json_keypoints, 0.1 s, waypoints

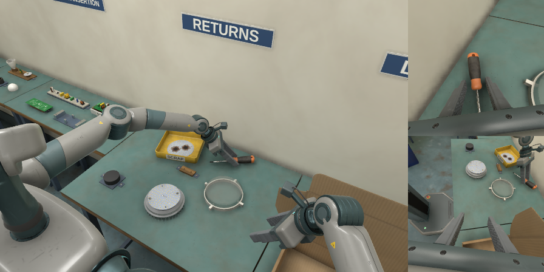R 422 -347 271, 14 56 -82, 97 -25 0, 60. L 858 -42 19, 34 -51 -79, -83 -56 0, 48. Base. Camera -49 -470 968, 65 42 -63, 54 -84 -1
{"right": {"points": [404.8, -414.2, 369.2, 383.4, -337.3, 271.0, 461.1, -357.7, 270.9]}, "left": {"points": [816.7, 18.7, 113.5, 829.8, -61.6, 18.9, 886.2, -23.3, 18.8]}, "base": [0.0, 0.0, 0.000]}

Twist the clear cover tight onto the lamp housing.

{"right": {"points": [404.8, -415.5, 368.3, 383.2, -337.6, 271.0, 461.1, -357.5, 270.9]}, "left": {"points": [816.0, 20.3, 113.9, 829.0, -60.1, 19.4, 885.6, -22.1, 19.4]}, "base": [-0.4, -0.5, 0.000]}
